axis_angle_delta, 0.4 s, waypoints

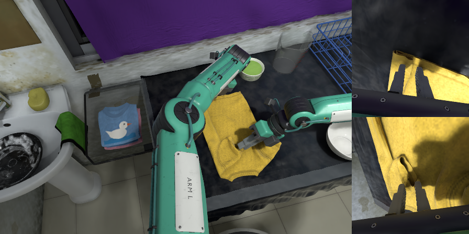R 487 -64 787, 3 65 -76, 0 -76 -65, 18. L 712 -9 784, 0 41 -91, -2 -91 -41, 20. Base. Camera 205 209 1536, 52 -9 -85, -25 -97 -6

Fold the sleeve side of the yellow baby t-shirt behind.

right position: -0.1 -2.4 1.4; gripper: 2.1
left position: 0.0 -1.5 2.6; rotation: -0.38 -0.92 0.00 0.4; gripper: 2.3
base: 0.0 0.0 0.0
